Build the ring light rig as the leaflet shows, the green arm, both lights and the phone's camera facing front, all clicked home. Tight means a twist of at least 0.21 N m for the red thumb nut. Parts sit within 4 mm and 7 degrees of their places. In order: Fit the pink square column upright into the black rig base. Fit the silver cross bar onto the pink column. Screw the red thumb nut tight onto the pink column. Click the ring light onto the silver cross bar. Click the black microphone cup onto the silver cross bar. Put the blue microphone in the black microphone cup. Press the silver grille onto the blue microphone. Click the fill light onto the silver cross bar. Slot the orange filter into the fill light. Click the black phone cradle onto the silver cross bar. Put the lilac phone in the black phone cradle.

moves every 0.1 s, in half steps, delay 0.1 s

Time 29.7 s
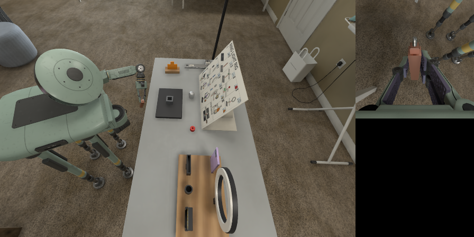C556 R430744459501575434406478473023e350693455

R500462500e500460500
R500460500e500458500
R500458500e500458500
R500456500e500458500
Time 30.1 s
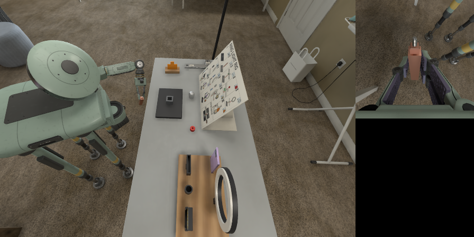C556 R430736459501575434406478473023e350684455

R500458500e500460500
R500460500e500460500
R500462500e502460501
R500460500e502460501
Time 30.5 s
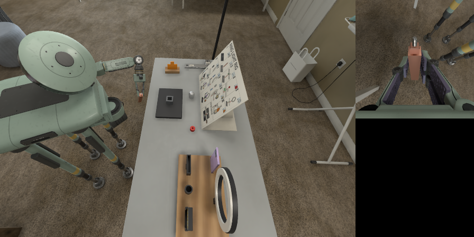C556 R430727459501575434406478473023e350675455

R500460500e500460500
R500458500e500460500
R500458500e500458500
R500460500e502460501
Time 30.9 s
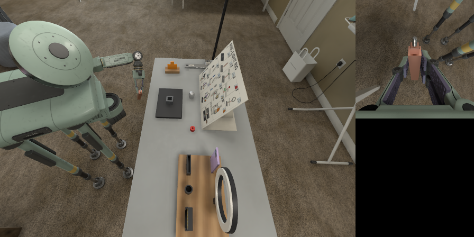C556 R430717459501575434406478473023e350666455

R500462500e502462501
R500460500e500462500
R500460500e500460500
R500460500e500460500
